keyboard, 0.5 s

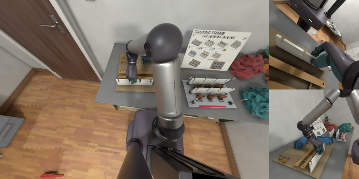R -4 589 369, 0 100 0, -4 0 -100, 3, tips 15 36 124, 24 55 125, 6 55 125, -10 41 57, -21 41 52. Base. Camera 671, 0 90 44, 100 0 0

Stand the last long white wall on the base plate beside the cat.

> d64 r100 s18 e19 x3 ring 0 2 -1
